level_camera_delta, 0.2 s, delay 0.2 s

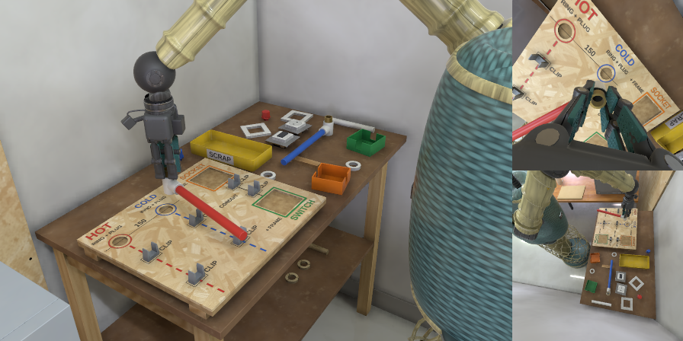R -222 571 1008, 0 100 0, 11 0 99, 22. Base. Camera 739, -2 50 87, 100 3 0

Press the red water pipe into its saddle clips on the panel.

R428501430500478501479 B500500500
